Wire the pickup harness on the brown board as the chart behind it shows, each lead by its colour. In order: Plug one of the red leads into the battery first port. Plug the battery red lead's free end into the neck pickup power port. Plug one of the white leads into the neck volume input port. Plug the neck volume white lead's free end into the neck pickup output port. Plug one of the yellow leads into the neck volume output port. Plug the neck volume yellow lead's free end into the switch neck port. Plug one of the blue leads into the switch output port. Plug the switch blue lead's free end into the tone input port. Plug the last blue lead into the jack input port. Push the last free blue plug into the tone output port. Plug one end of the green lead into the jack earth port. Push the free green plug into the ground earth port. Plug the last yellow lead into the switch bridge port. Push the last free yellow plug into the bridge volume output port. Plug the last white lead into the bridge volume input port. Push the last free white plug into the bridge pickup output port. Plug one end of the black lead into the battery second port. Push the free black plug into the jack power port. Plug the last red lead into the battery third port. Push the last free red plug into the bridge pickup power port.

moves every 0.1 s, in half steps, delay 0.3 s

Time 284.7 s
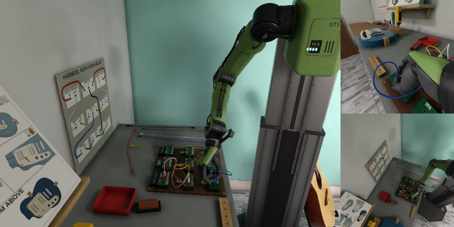C522 R538641421529583452415500448001t518535607i518558608m506544574r490541566e563561514

Rt502514491i503487491m500500497r500500497
Rt502519488i504482487
Rt502518489m500500497r500500497
Rt502519488i504480486m500500497r500500497
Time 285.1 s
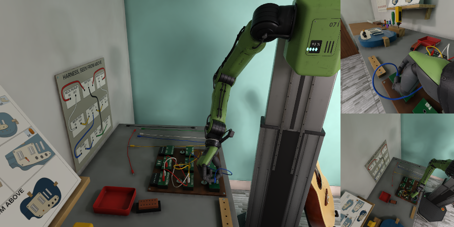C522 R538641421529583452415500448000t518535605i519556608m506544573r490541565e563561514

Ri504480486m500500497
Rm500500497r500501497
Rm500500497
hold
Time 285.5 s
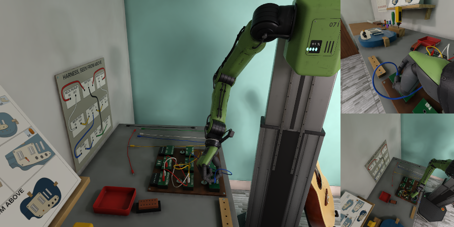C522 R538641421529583452415500448000t518537606i519556608m506544569r490541561e563561514

Ri504480485m500500497r500501497
hold
hold
R502504499m500501498r500501499
hold
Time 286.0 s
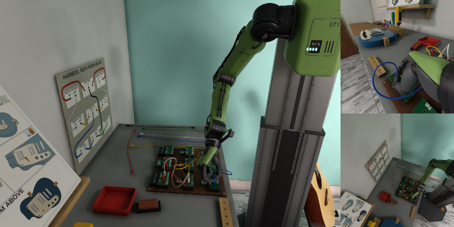C522 R538641421529583452415500448000t518537606i519556608m506544565r490542557e563561514

R499506498502502499500
R497508499
R497508499
hold
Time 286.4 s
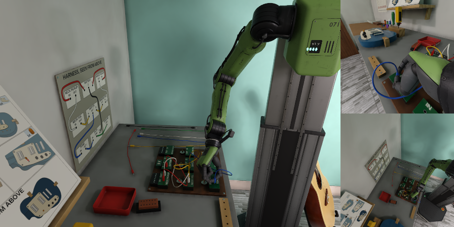C522 R538641421529583452415500448000t518537606i519556608m506545563r490543556e563561514

R503510501500500500500
R508510504
hold
Rt502519489
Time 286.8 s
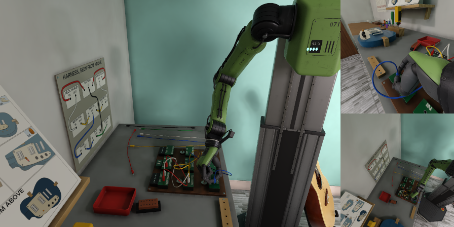C522 R538642420529583452414500449000t518536605i519556608m506545562r490543556e563561514

R503510503
R501510502
R502510499
hold
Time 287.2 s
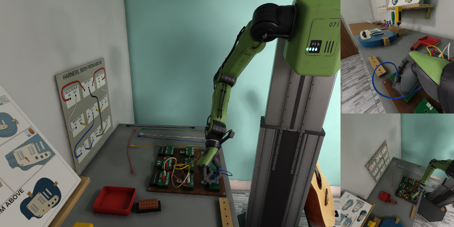C522 R538642420529583452414500448000t518536605i519556608m506545562r490543556e564561514

R501512502
R499512504
R499516504502502499500
R501518502
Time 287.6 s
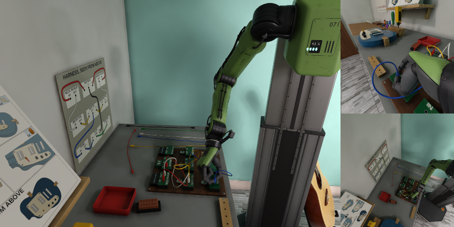C522 R538642420529583452414500448000t518536605i519556607m506545562r490543556e564562513

R503516501
R503514501
hold
hold
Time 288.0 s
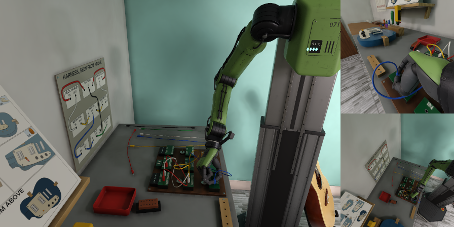C522 R538643420529583452414500449000t518536605i519556607m506545562r490543556e564562513

R503508501t501510495i502489494
R503504501500500500500t500500501i500499500
R503504501t500498500i500501500
R501502504t500499500
